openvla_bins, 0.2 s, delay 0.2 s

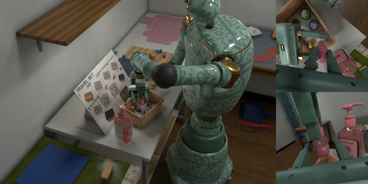R 15 52 1451, 13 62 -78, -99 10 -9, 55. L 15 14 1430, 2 78 63, -1 63 -78, 22. Base. Camera 1898, -2 -78 -63

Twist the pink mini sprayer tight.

128 129 128 128 128 128 47 128 128 128 128 128 128 29 128 128 128
